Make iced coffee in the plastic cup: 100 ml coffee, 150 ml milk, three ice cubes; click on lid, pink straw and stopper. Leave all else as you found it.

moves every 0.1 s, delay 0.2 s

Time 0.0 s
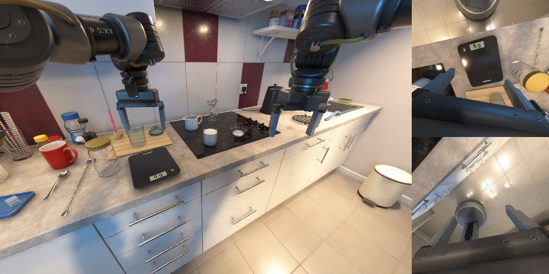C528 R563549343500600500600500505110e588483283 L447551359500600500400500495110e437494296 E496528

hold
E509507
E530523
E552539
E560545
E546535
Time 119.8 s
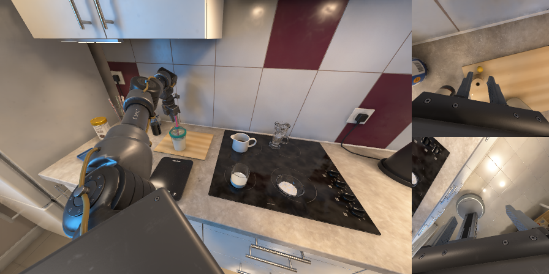C536 R612546229500600500564500423110e595479167 L450614444512598513576500434033e443543373 E550536

hold
hold
hold
hold
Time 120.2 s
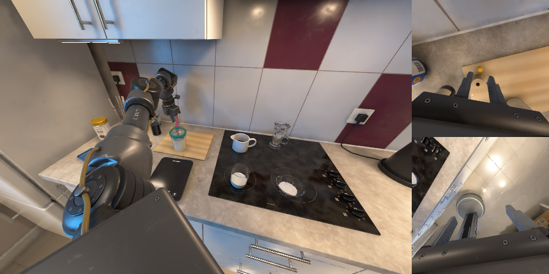C536 R612546229500600500564500423110e595479167 L450614444511599513576500435033e443543373 E550536

hold
hold
hold
hold
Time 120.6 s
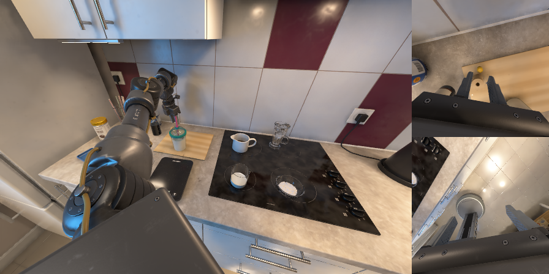C536 R612546229500600500564500423110e595479167 L450614444511599513576500435033e443543373 E550536

L501510501500499500500
L502520503500498500500
L503530504500497500500
L504533505
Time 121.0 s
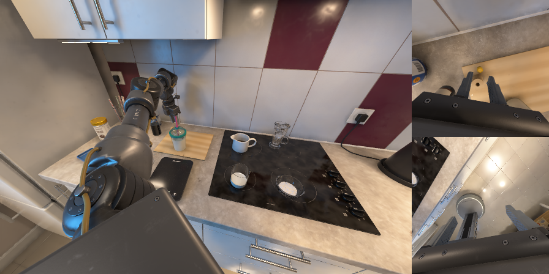C536 R612546230500600500564500423110e595480168 L450617445511599513576500436033e443545374 E550536

L503527504
L502518502
L501508501
hold
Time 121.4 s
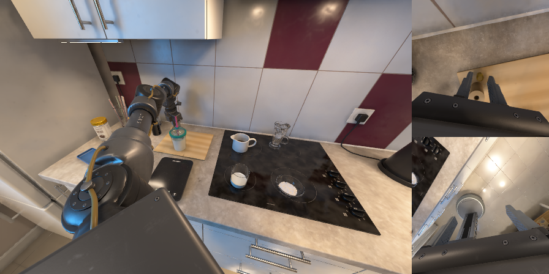C536 R612546229500600500564500423110e595479167 L451627446511599513578500437033e445551374 E550536

hold
hold
L500500500500499500475
hold
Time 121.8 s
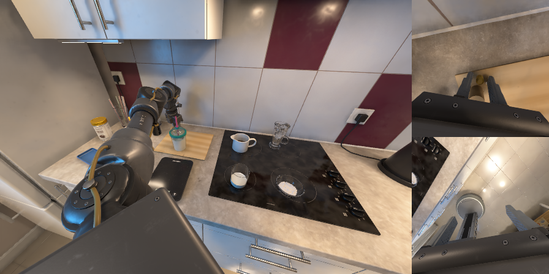C536 R612546229500600500564500423110e595479168 L452629446511598513578500437033e445552375 E550536

hold
hold
hold
hold
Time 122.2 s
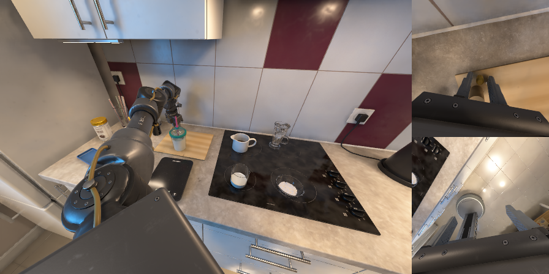C536 R612546229500600500564500423110e595479168 L452629446511598513578500438033e445552375 E550536

hold
hold
L500499500
L500493500
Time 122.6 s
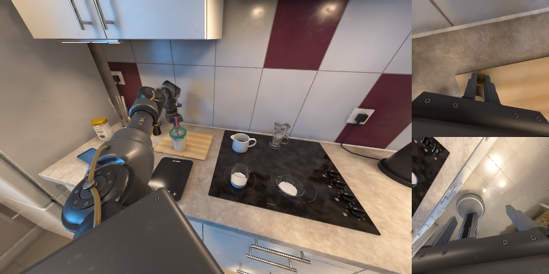C536 R612546229500600500564500423110e595479167 L452629446511598513578500438016e445552375 E550536

L501485499
L507482495500502500500
L517485489500505500500
L533491481500510500500
